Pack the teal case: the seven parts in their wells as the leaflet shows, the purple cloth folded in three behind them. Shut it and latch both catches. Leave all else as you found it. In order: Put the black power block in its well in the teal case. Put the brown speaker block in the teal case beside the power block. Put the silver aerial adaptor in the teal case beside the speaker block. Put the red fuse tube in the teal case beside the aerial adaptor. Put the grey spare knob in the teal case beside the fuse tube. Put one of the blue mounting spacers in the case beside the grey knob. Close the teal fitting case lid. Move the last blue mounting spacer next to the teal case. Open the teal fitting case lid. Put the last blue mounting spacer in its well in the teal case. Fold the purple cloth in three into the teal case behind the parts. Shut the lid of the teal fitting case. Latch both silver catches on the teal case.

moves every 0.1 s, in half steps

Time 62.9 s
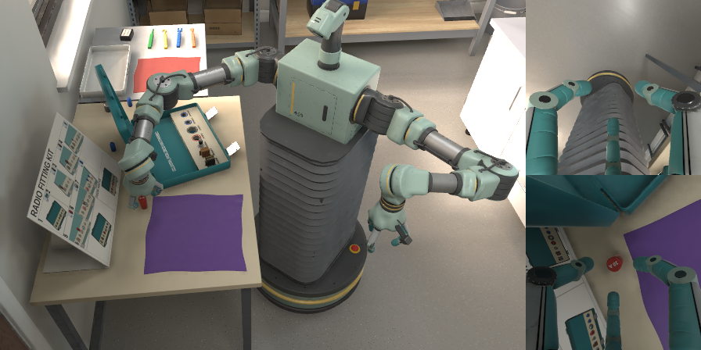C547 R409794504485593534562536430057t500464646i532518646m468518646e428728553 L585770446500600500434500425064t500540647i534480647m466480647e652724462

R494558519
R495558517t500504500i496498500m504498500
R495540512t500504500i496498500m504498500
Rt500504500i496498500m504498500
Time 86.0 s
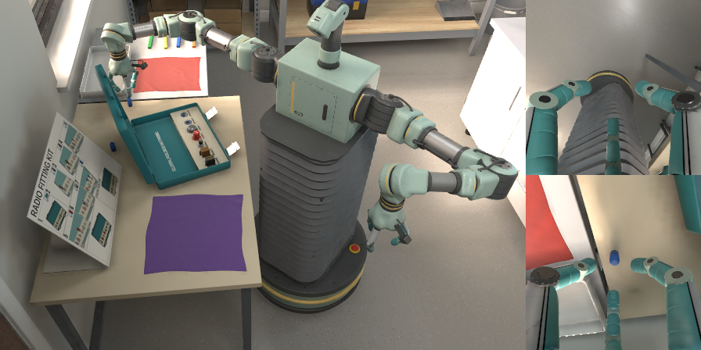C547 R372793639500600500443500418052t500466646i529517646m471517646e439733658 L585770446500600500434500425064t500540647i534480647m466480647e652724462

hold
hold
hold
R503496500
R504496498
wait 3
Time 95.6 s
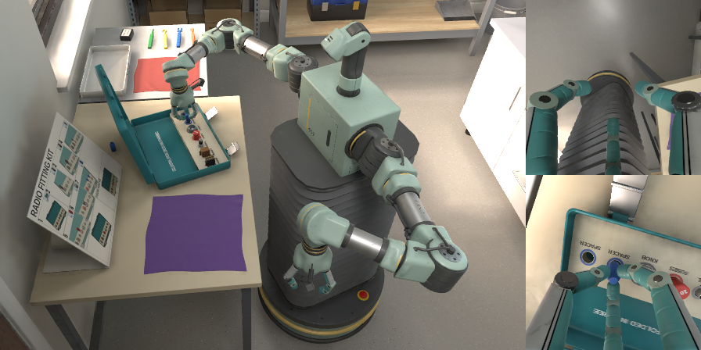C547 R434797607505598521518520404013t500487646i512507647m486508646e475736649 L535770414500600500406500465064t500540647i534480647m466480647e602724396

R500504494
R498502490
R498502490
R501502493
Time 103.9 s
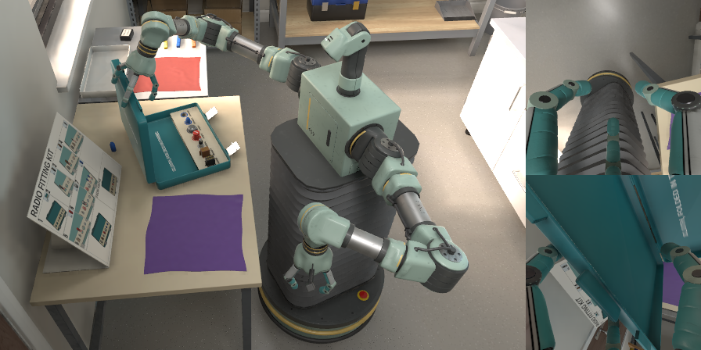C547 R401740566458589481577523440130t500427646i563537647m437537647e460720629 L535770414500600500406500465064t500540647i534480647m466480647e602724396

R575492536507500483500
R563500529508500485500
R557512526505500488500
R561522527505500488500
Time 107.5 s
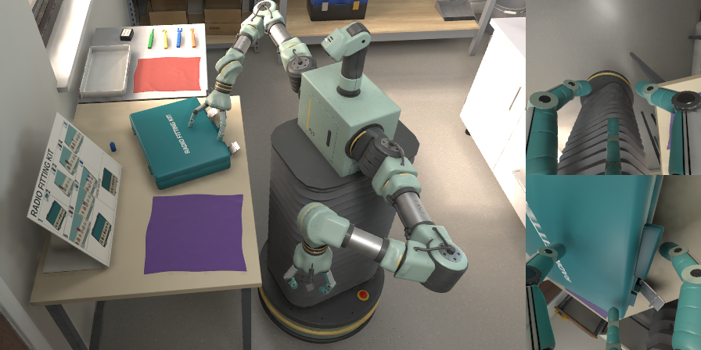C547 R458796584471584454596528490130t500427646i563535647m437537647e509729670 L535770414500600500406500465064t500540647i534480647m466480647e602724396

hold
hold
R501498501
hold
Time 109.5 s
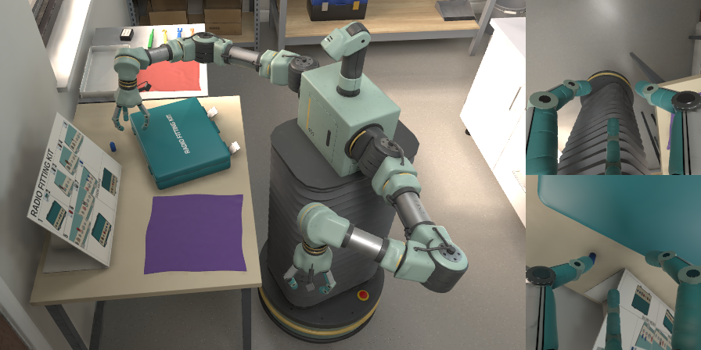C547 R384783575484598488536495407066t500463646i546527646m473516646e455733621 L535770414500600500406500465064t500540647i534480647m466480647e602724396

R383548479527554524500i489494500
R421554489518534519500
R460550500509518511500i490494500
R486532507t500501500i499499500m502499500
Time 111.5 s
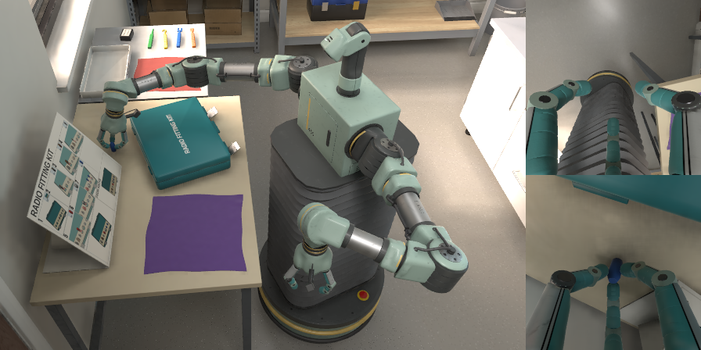C547 R369804573474597502517507402019t500485647i516509647m484509647e449743601 L535770414500600500406500465064t500540647i534480647m466480647e602724396

Rt500505500i495497500m504498500
Rt500505500i495497500m504498500
Rt500502499i496498498m503498498
Rt500507496i490494494m510494494
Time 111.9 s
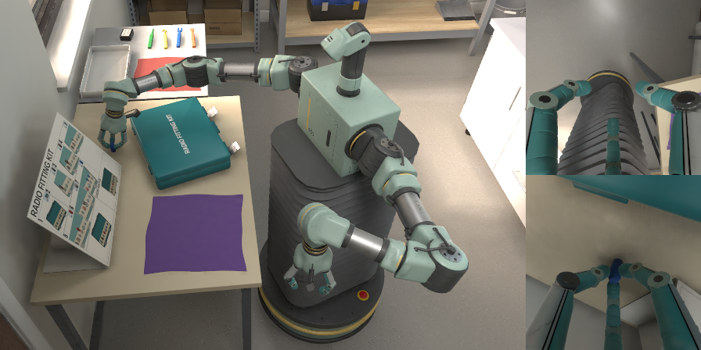C547 R369803573474597502517507402015t500487647i514508648m486508647e449743601 L535770414500600500406500465064t500540647i534480647m466480647e602724396

Rt500511493i484491490m515491490
Rt500513493i484490490m516491491
hold
Rt500511494
hold
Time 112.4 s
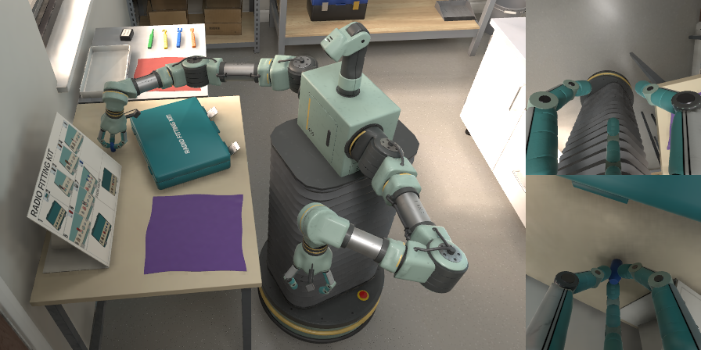C547 R369804573474597502517507402012t500488646i513508647m487507646e449743601 L535770414500600500406500465064t500540647i534480647m466480647e602724396

R504494501
R506478500
R507456501
R514424505
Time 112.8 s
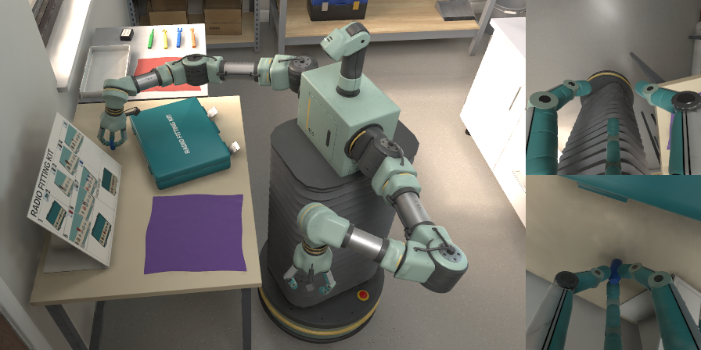C547 R370800573474597502517507402012t500488646i513508647m487507646e449742602 L535770414500600500406500465064t500540647i534480647m466480647e602724396

R521398513499498501500
R532390542495494503500
R546398575489488506500
R559424608489482506500
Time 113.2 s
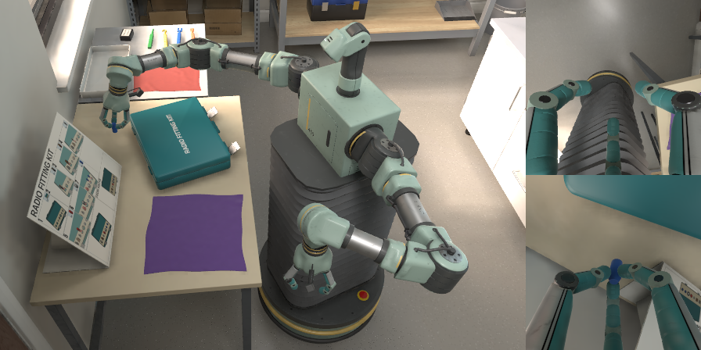C547 R374784578472596499519505402012t500488646i513508647m487507646e452734613 L535770413500600500406500465064t500540647i534480647m466480647e602724396

R570448623492478506500
R576466628498476506500
R580472630500476506500
R582474628502476507500
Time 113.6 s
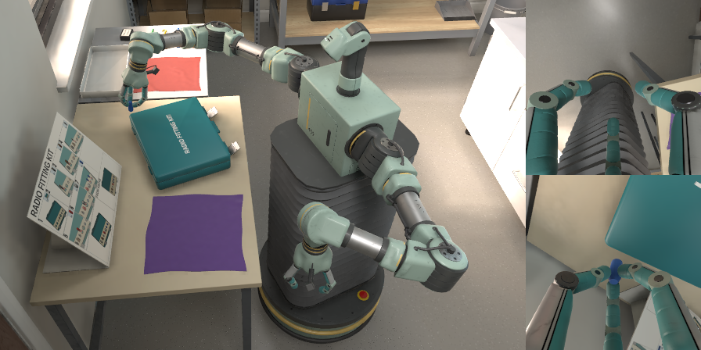C547 R387776602468594492534504406012t500488646i513508647m487507646e465732638 L535770414500600500406500465064t500540647i534480647m466480647e602724396

R582476628502476507500
R581492625503480503500
R581514623503484497500i484491490m516493491
R575548612505492488500
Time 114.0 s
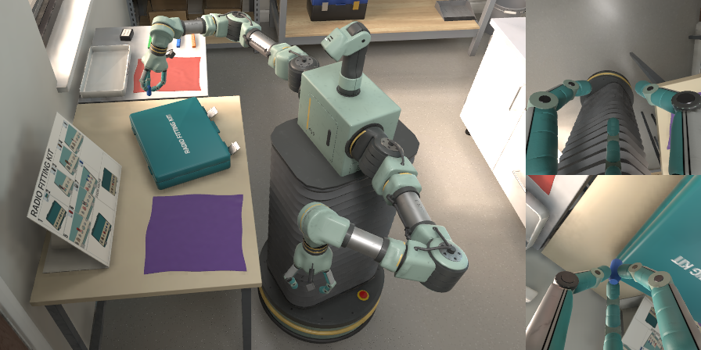C547 R401776623468594490544506410012t500488646i513508647m487507646e482732655 L535770414500600500406500465064t500540647i534480647m466480647e602724396

R567576596506500481500
R554598575507506480500
R543604554507508483500
R528592532505506488500
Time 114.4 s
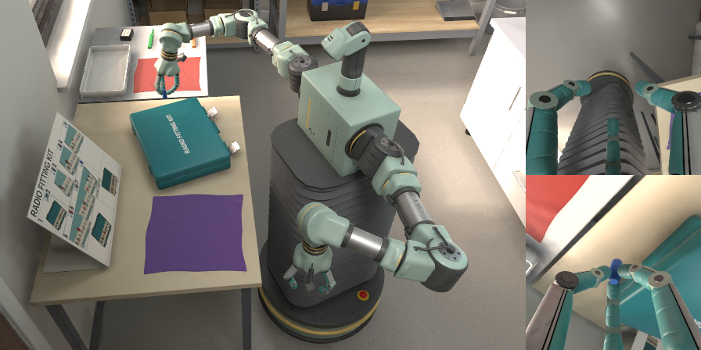C547 R410793636478597494542504410012t500488646i513508647m487507646e490733661 L535770414500600500406500465064t500540647i534480647m466480647e602724396

R515572516
R506544505
hold
hold
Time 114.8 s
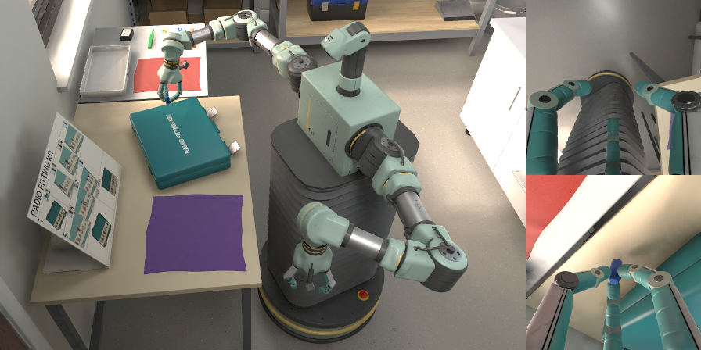C547 R411801637480598495542504409012t500488646i513508647m487507646e490734661 L535770414500600500406500465064t500540647i534480647m466480647e602724396

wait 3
R503496500
hold
hold
R503498500499500501500
R503502500497500503500
R504508501495500503500
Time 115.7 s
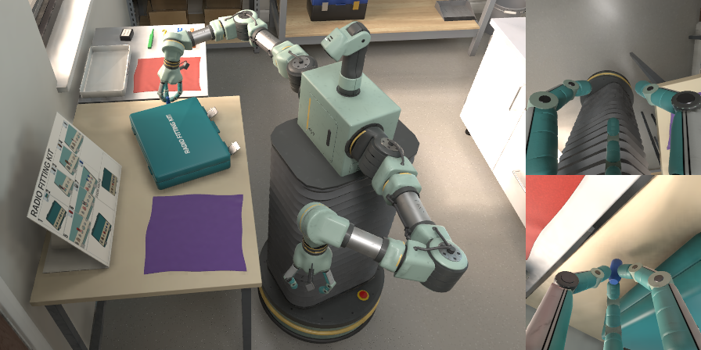C547 R411801637479598494542504409012t500488646i513508647m487507646e490734661 L535770414500600500406500465064t500540647i534480647m466480647e602724396

R504510501
R504508501
R503506500
R501504499
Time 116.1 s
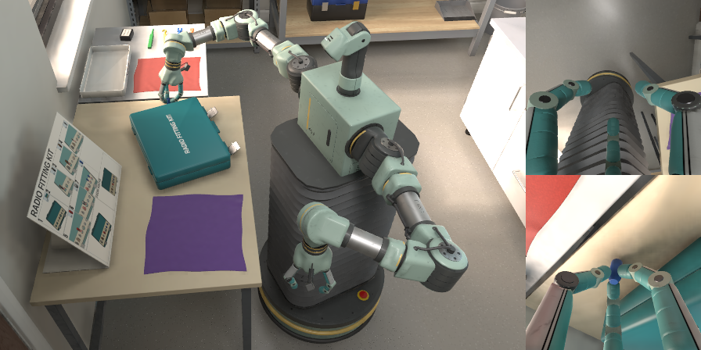C547 R411803637478597493542502409012t500488646i513508647m487507646e491734662 L535770414500600500406500465064t500540647i534480647m466480647e602724396

R501504499
hold
hold
hold
Rt500509496i486493492m512494493
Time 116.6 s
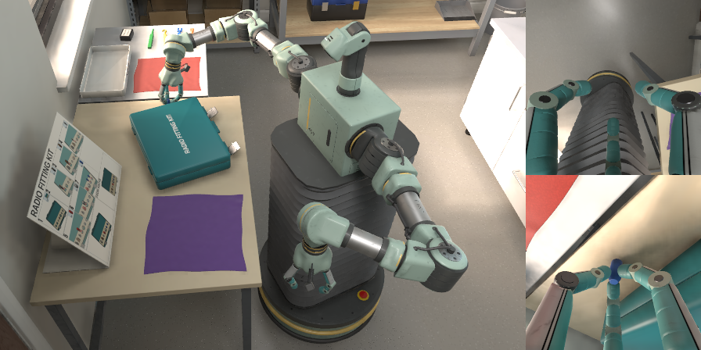C547 R411804637478597493542502409012t500488646i513508647m487507646e491734662 L535770414500600500406500465064t500540647i534480647m466480647e602724396

Rt500503499i495497498m505498498
Rt500499500i501500500m499500500
Rt500498500i502501500m498501500
Rt500497500i502501500m498501500
R501498501t500496500i503502500m497502500
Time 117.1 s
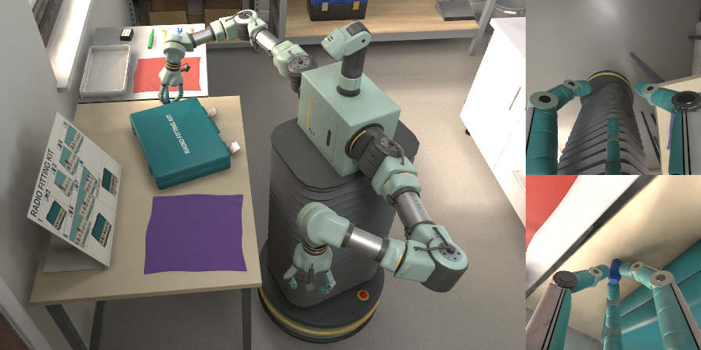C547 R411804637478597493542502409018t500485646i515509647m485508646e491734662 L535770414500600500406500465064t500540647i534480647m466480647e602724396

Rt500488500i509505500m491506500
Rt500482500i514508500m485509500
Rt500485500m488507500
Rt500491500
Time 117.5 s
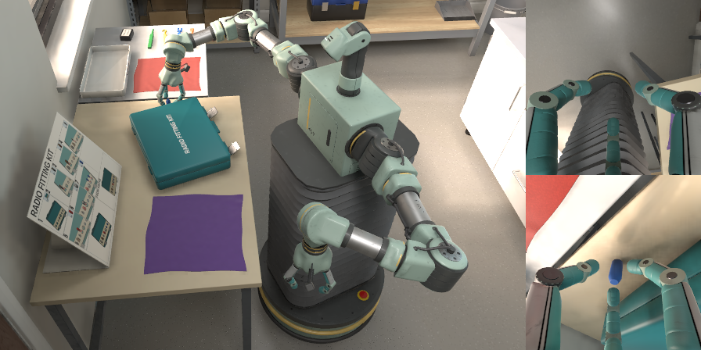C547 R411804637478597493542502409047t500468646i527515647m473516646e491734662 L535770414500600500406500465064t500540647i534480647m466480647e602724396

hold
hold
R503494500
R506476500
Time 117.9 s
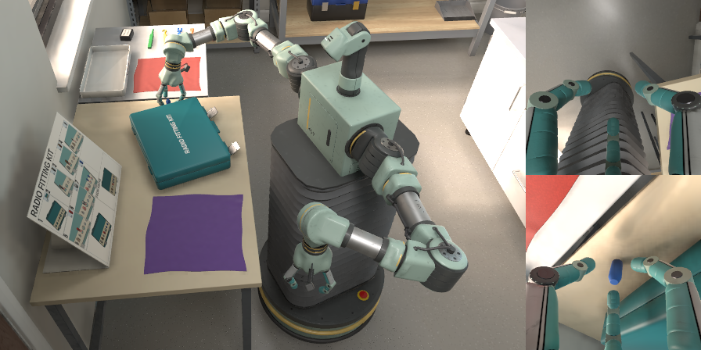C547 R411804637478597493542502409053t500465647i530517647m470517646e491734662 L535770414500600500406500465064t500540647i534480647m466480647e602724396

R508450499499498501500
R521416489495488503500
R535394475489474506500
R562396448484454510500
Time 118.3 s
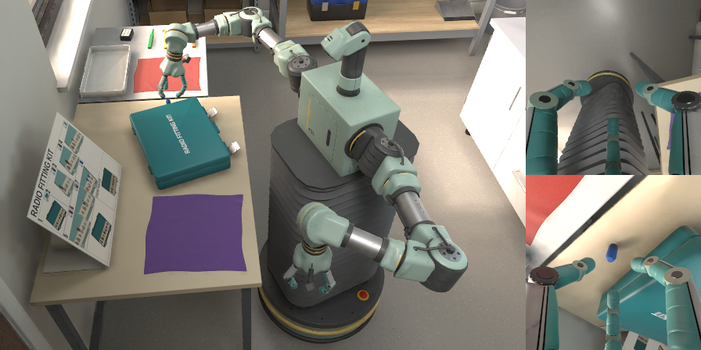C547 R415790635477596487549500413053t500465647i530517647m470517646e494732664 L535770414500600500406500465064t500540647i534480647m466480647e602724396

R586416424482438514500e561492530 Le496500499
R605444406484426515500e569498531
R614462398486420519500e568504528
R618472394486418522500
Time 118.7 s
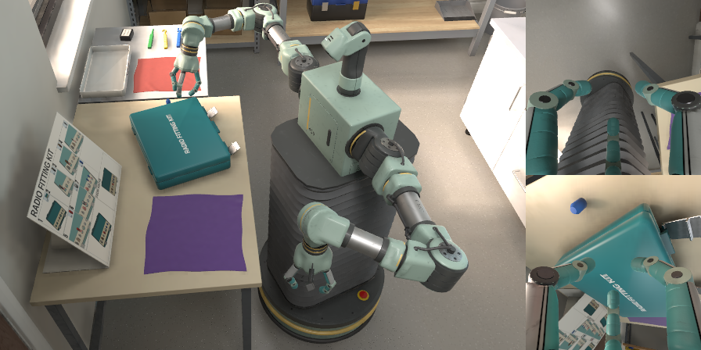C547 R432780619477592469581500441053t500465647i530517647m470517646e506731669 L535770414500600500406500465064t500540647i534480647m466480647e602724396

R619476392485420526500
R621476391485422529500
R619478392484424534500e558508516
R615490397484428536500e550514512
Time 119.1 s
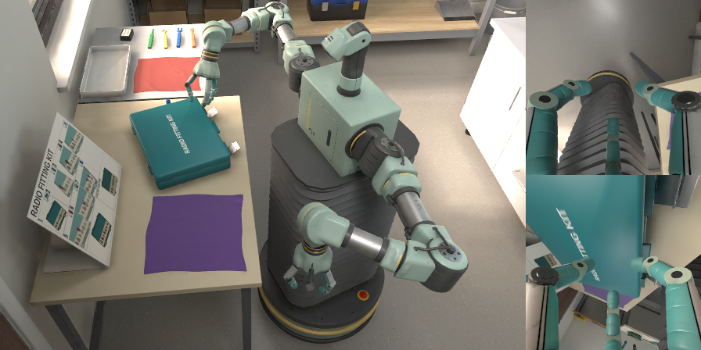C547 R451776600479585452597514482053t500465647i530517647m470517646e517731673 L535770414500600500406500465064t500540647i534480647m466480647e602724396

R607508403484434536500e545520510 Le499502499
R586522421486446531500
R563528441489462525500
R536522468492478515500
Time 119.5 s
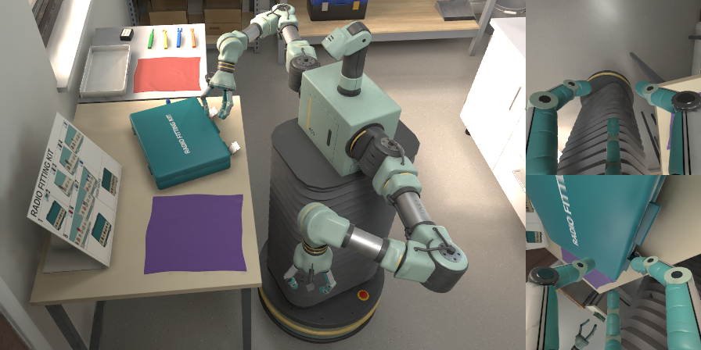C547 R465780587481578440595531510053t500465647i530517647m470517646e524734674 L535770414500600500406500465064t500540647i534480647m466480647e601724396

R519512485
hold
hold
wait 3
R500498503
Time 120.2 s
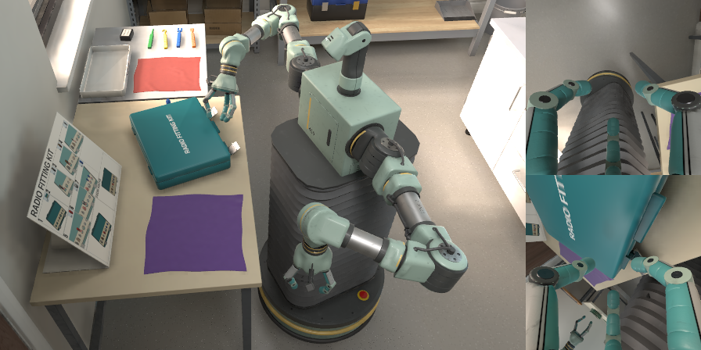C547 R467781586481577439594533512053t500465647i530517647m470517646e525734674 L535770414500600500406500465064t500540647i534480647m466480647e601724396

R500500503
hold
hold
hold
R500506500t500497500i503502499m497502500
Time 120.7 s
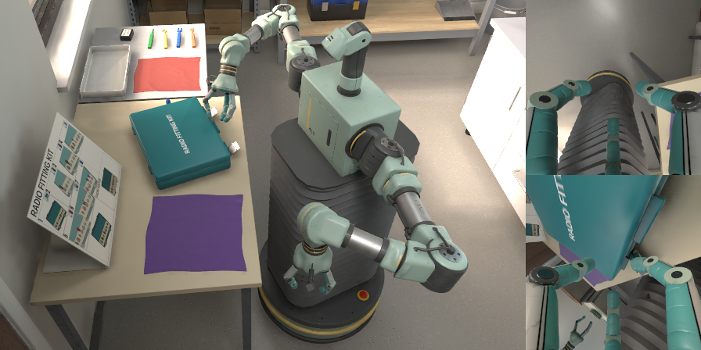C547 R466781586481577439594532512053t500465647i530517647m470517646e525734674 L535770414500600500406500465064t500540647i534480647m466480647e601724396

R500514500t500488500i510506499m490506500
R499526499t500481500i517510500m483510500
R497534500t500476500i522513500m478512500
R496540499t500474500i524514500m476514500
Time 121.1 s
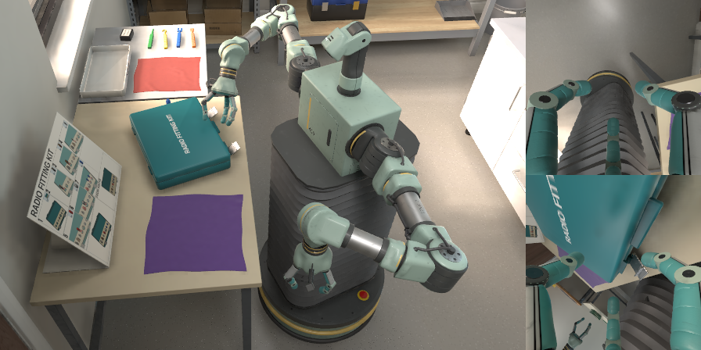C547 R466785586481577439594532512090t500446647i545526647m455526647e524734674 L535770414500600500406500465064t500540647i534480647m466480647e601724396

R496544499i518510500m482510500
R497542497t500489499
R497540497t500496500
R499532499
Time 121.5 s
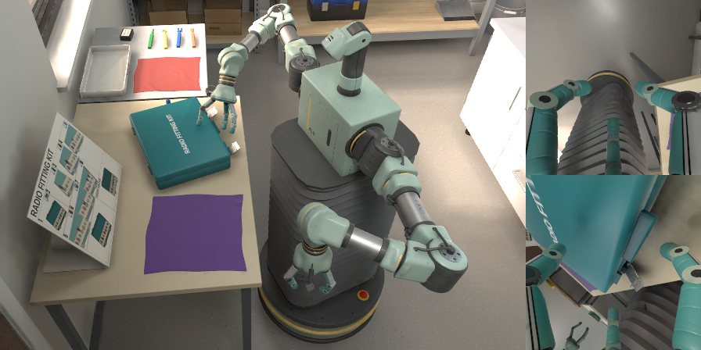C547 R465793585481577439594532512129t500427647i563536647m437536647e521734673 L535770414500600500406500465064t500540647i534480647m466480647e601724396

R500524500
R500514500e493506499
Re496506499
hold
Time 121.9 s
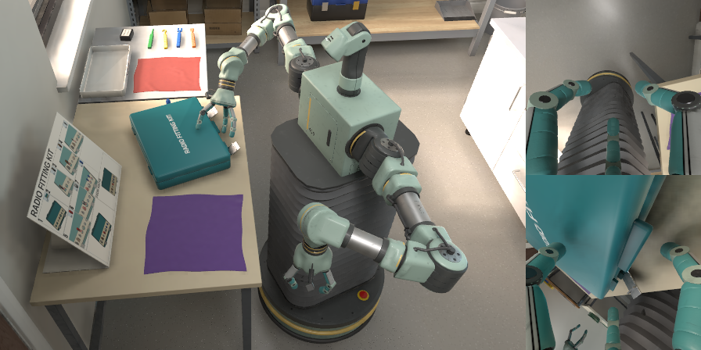C547 R465797585481577439594533512130t500427647i563536647m437536647e520735673 L535770414500600500406500465064t500540647i534480647m466480647e601725396

R501496501
hold
R500498500
R488498495
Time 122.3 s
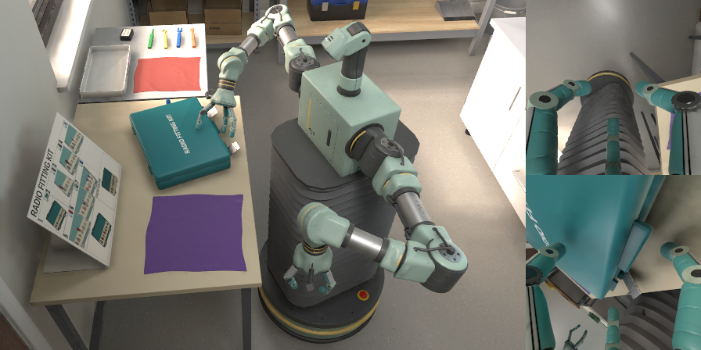C547 R464796585481577439594532512130t500427647i563536647m437536647e520735673 L535770414500600500406500465064t500540647i534480647m466480647e601724396

R475498489
R471498485
R474498487
R484494491
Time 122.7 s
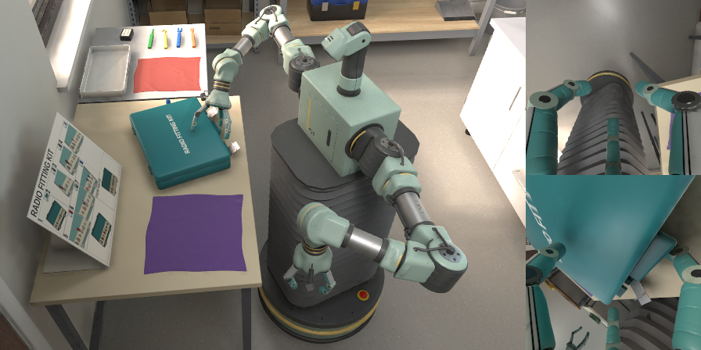C547 R460797583481577439594532512130t500427647i563536647m437536647e515735672 L535770414500600500406500465064t500540647i534480647m466480647e601724396

R493486496
R499472499503504500500
R499458501504508498500
R496444499507514498500
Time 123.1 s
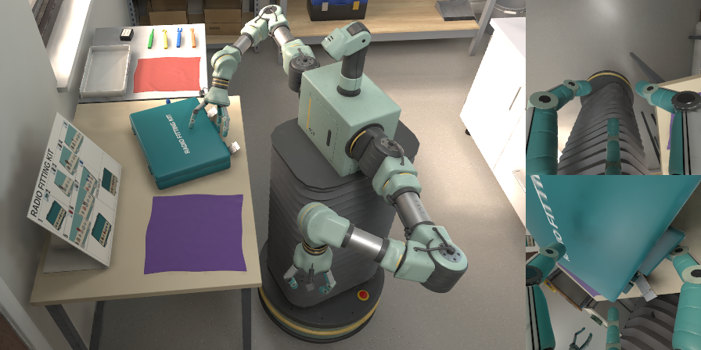C547 R459792582480578440594532510130t500427647i563537647m437536647e514735672 L535770414500600500406500465064t500540647i534480647m466480647e601724396

R491434498508518497500
R483420493514522496500i499499500
R475412489518526492500
R465404485522528490500i498498500
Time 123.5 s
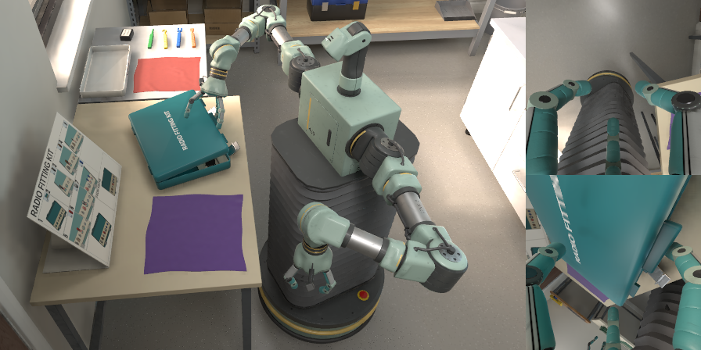C547 R456781582476582448596529501132t500427647i565538646m437536647e510734671 L535770414500600500406500465064t500540647i534480647m466480647e601724396

R456400483525530487500i498497500
R448398481523532486500i497497501
R439398478522532487500i497496501
R432402477519532487500
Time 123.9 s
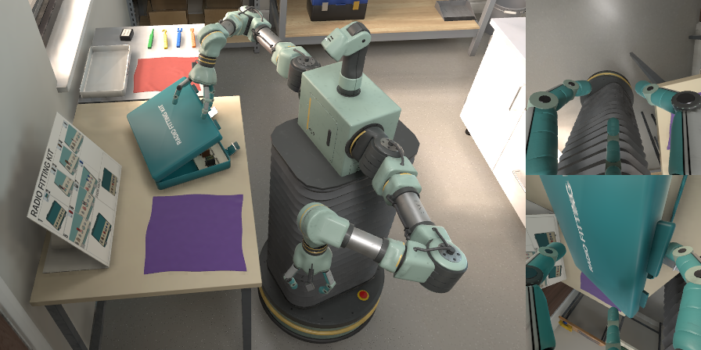C547 R446763579474591466596521484132t500427647i564538646m437536647e492730662 L535770414500600500406500465064t500540647i534480647m466480647e601724396

R428404476515532489500e394458420
R422408476511532491500i496495501e409450419
R418410475508532494500e425446425
R412414476504532498500
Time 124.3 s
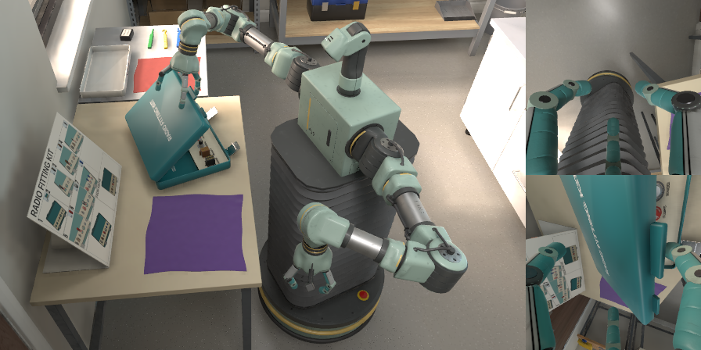C547 R433748576474594476593517467130t500427647i564536646m437536647e475723649 L535770414500600500406500465064t500540647i534480647m466480647e601725396

R408418475500532503500
R406422473496532507500i497497502
R406426473494532510500
R408432475494532513500
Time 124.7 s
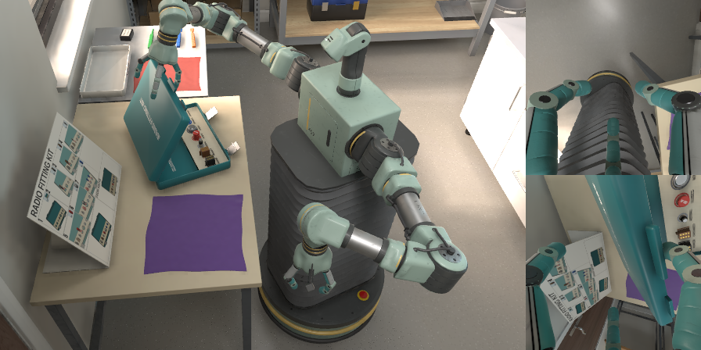C547 R417735571468592480585519450129t500427647i563534647m437536647e467715638 L535770414500600500406500465064t500540647i534480647m466480647e602725396

R412440476492528515500i497499501
R419448474493518517500
R427456470493510517500i499500500
R436462470493504517500i500501500
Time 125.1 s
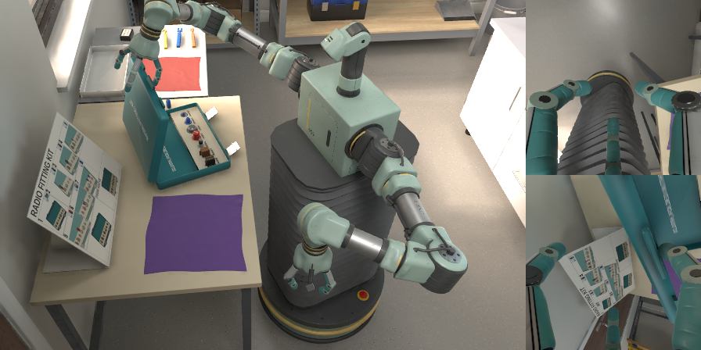C547 R402726566457588480577524441128t500427647i561534648m437536647e462710629 L535770414500600500406500465064t500540647i534480647m466480647e602725396

R443470474493500517500
R449476476494500516500i501502500
R453480480494500513500i501501499
R459484480495500512500i501501499
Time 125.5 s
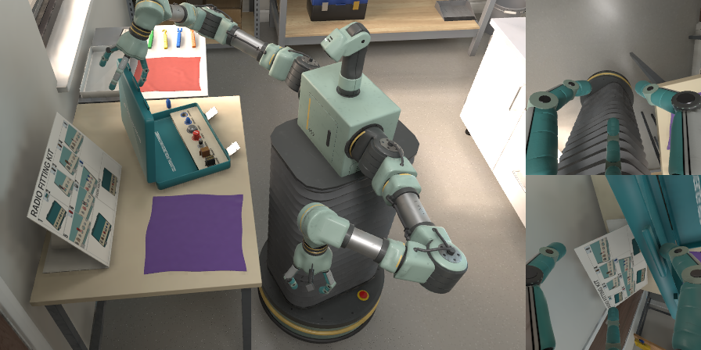C547 R393722562450584477575528440129t500427647i562536647m437536647e459710623 L535770414500600500406500465064t500540647i534480647m466480647e602725396

R464490484495500509500
R469492486496500507500
R477492490498500506500i501500500
R497490497
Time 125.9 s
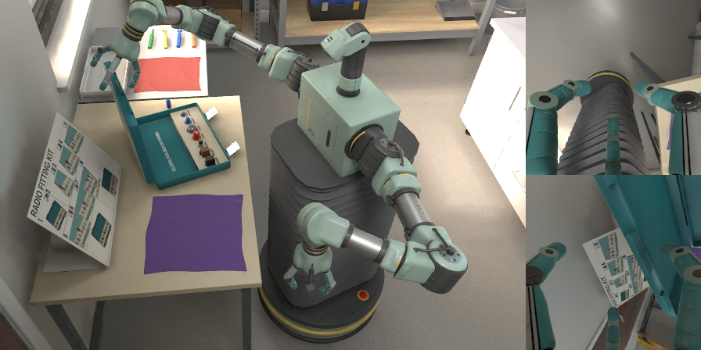C547 R387721559447581475574529439130t500427647i563536647m437536647e458710620 L535770414500600500406500465064t500540647i534480647m466480647e602725396

R519488509
R544486520499500501500
R557484529
R548488524
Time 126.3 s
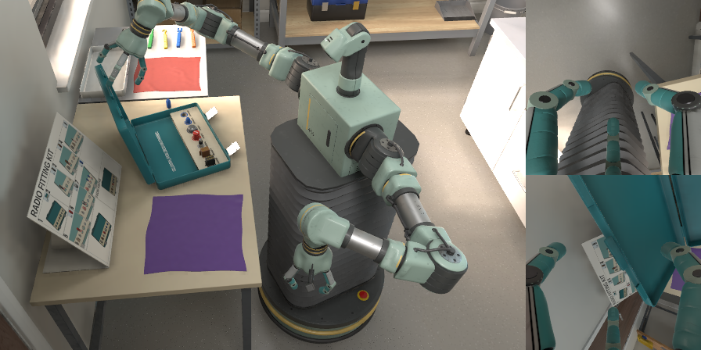C547 R394719562446581475573530439130t500427647i563536647m437536647e460710624 L535770414500600500406500465064t500540647i534480647m466480647e602725396

hold
hold
hold
hold
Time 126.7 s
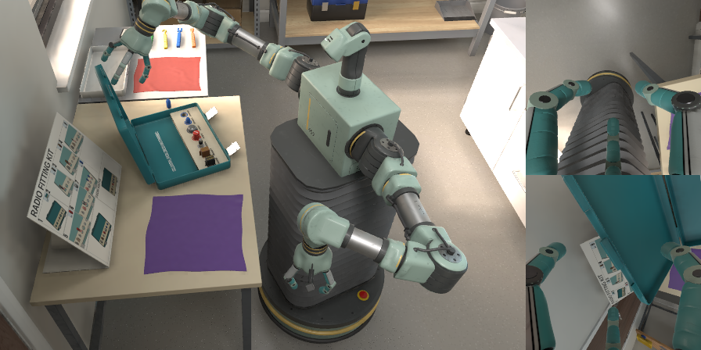C547 R396719563446581475573530439130t500427647i563536647m437536647e461710626 L535770414500600500406500465064t500540647i534480647m466480647e602725396

R507512519500502494500t500504500i496498500m503499500
R511530539501506490500t500512500i489494500m510495500
R516556570500512482500
R517578590500516476500t500508500i490494500m509495500
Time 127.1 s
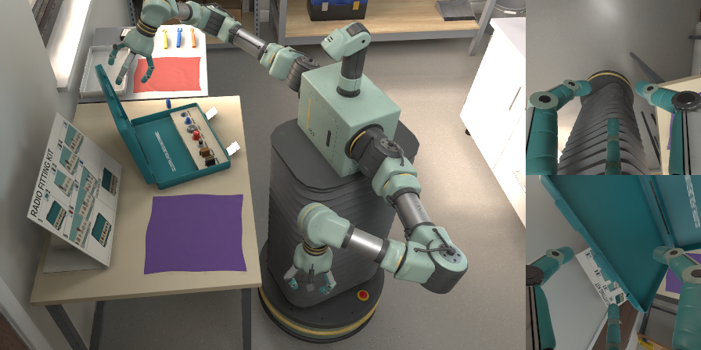C547 R397725570451584477573525436109t500438647i554531647m446532647e462712630 L535770414500600500406500465064t500540647i534480647m466480647e602725396

R519594608501520472500t500504500i490494500m509494500
R521602618502522470500t500504500i490494500m509494500
R524604620504522469500t500505500i490494500m509494500
R524604620504522469500t500507500i490494500m510494500
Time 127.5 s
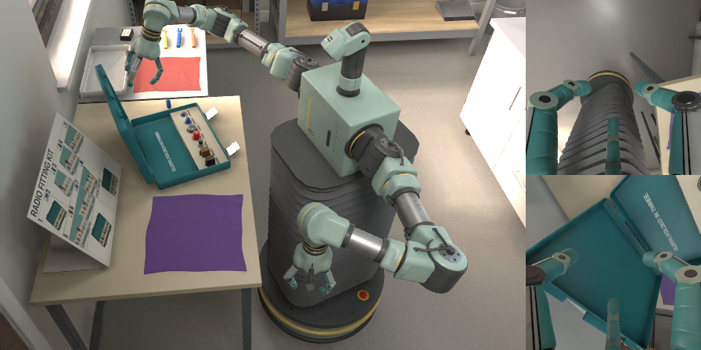C547 R401743590464592484567513427088t500443647i542524647m456525647e468719640 L535770414500600500406500465064t500540647i534480647m466480647e602725396

R524604620504524469500t500508500i490494500m510495500
R524604620505524470500t500509500i490494500m510494500
R524606620507524471500t500508500i496498500m510495500
R524606620508524470500t500511500i495498500m505497500
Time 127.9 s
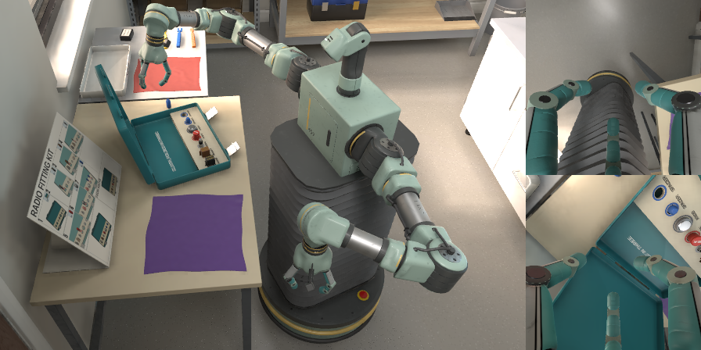C547 R405762610479597490558504419065t500454647i533519647m468519647e475726649 L535770414500600500406500465064t500540647i534480647m466480647e602725396

R524606620510524471500t500512500i496498500m504498500
R524604618511524472500t500502499i497498499m503498499
R521604609511522475500t500505499i491495498m509495498
R519602594510520480500i498499499m502499499
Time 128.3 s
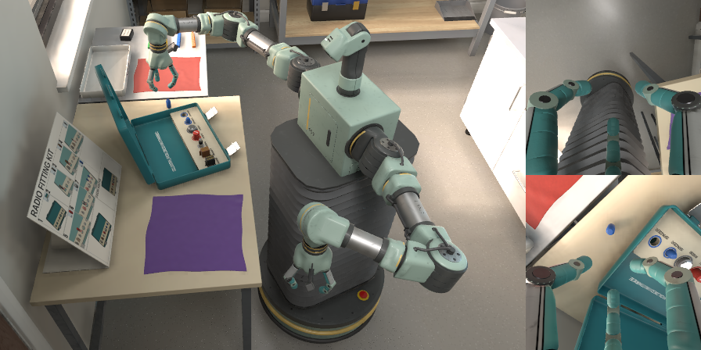C547 R409780630495600498547500412050t500462646i527515646m474515646e479730653 L535770414500600500406500465064t500540647i534480647m466480647e602725396

R512590564508514485500t500509499i494496499m507496498
R509574535t500502500i504502501m496502501
R505544512t500501500
Rt500499501
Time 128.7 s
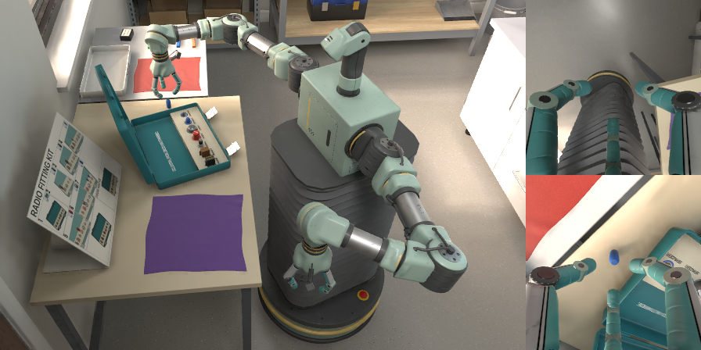C547 R411792637500600500543500410050t500467646i528516646m472516646e479733653 L535770414500600500406500465064t500540647i534480647m466480647e602725396

hold
hold
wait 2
R503496497
hold
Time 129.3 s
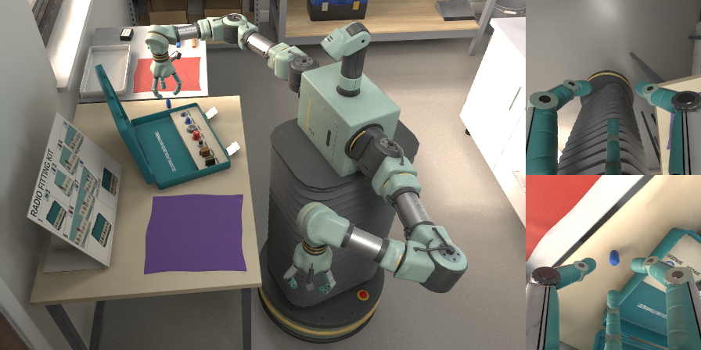C547 R411793637500600500543501410052t500466647i530517646m471517647e479734654 L535770414500600500406500465064t500540647i534480647m466480647e602725396

hold
hold
R503518500t500505500i497498500m504498500
R504540501499500499500t500506500i496498500
R504558501t500506500m505497500
